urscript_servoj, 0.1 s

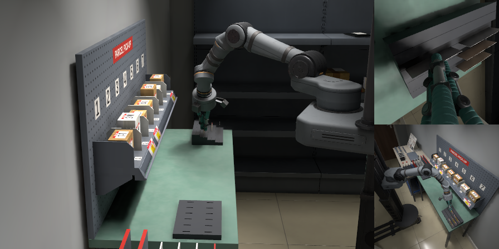R joints 37 -24 65 79 -60 34 -29, 669 -324 68, 18 -43 -88, 74 -53 41, 4. Torso joints 826. Camera -175 1602 706, 42 -86 -29, -90 -43 -1
servoj([0.6441, -0.4136, 1.1295, 1.3750, -1.0497, 0.5902, -0.5058])
rq_move(247)
set_torso([0.826])

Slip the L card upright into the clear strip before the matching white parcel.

servoj([0.6416, -0.4105, 1.1011, 1.3894, -1.0347, 0.5970, -0.5262])
rq_move(255)
